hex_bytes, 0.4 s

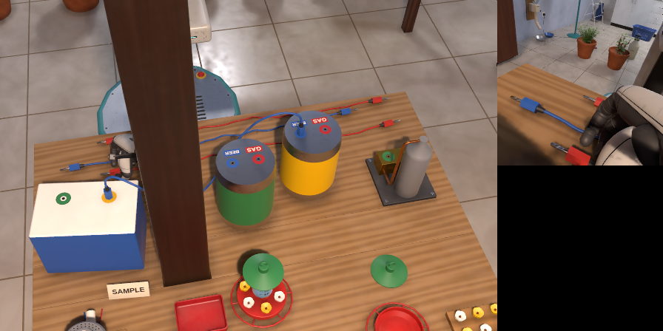R -398 1558 1157, -38 91 -14, -34 0 94, 18, tips 24 38 154, 24 94 156, 9 62 105, -14 57 94, -30 55 84. Base. Camera 1563, 1 79 61, 100 -1 0

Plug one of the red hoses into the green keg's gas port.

7F17FF8547F7803807DE1800800800800800800800800800800800800800800800800800800
